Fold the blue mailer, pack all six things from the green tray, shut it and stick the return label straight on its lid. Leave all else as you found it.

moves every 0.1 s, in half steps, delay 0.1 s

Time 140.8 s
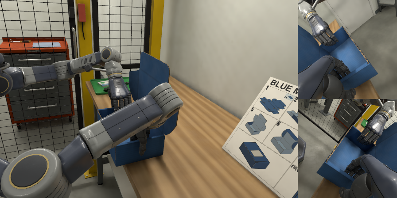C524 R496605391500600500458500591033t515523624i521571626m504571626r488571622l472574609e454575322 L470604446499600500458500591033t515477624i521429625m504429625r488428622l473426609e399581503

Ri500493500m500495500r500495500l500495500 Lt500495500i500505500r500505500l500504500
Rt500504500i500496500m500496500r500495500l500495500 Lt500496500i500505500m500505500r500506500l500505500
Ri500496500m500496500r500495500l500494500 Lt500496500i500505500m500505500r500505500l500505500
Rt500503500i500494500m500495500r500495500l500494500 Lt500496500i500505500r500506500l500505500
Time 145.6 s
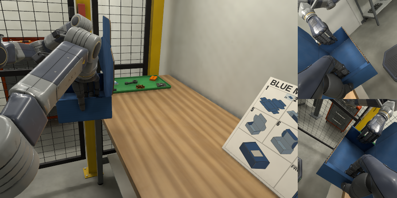C524 R448576404500600500473500596004t515535624i521554626m504555626r487555622l472555610e449550307 L431576462500600500474500597004t515463624i521444626m503443625r487443621l472445609e367562515

R475498503 L481498505e485498501
R497502497501502502500
L502498499500500500500
hold
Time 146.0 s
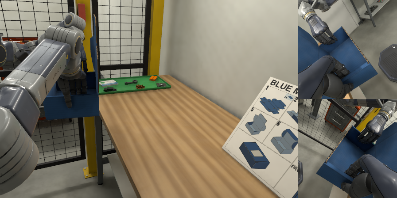C524 R440576406500600500475500597004t515535624i521554626m504555625r487555622l472555610e449548308 L425576465500600501476499597004t515463624i521444626m503444625r487443621l472444609e361563515

hold
hold
B506503503
B516508507
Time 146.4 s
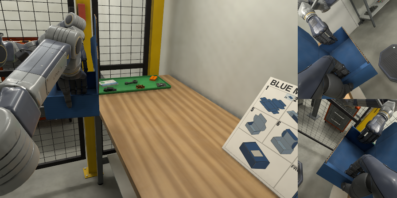C524 R440576406500600500476500597004t515535624i521554626m504555625r487555622l472555610e449548308 L425576465500600500476500597004t515463624i521444626m503443625r487443621l472444609e361563515

B527514512
B537518516
B545522520
B550526522
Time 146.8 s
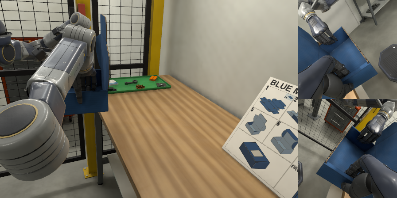C524 R448576416500600501472499596004t515535624i521554626m504555625r487555622l472555610e461548319 L431575474500600501473499596004t515463624i521444626m503443625r487443621l472444609e366563523

B552528524
B552527524
B550526523
B546524521
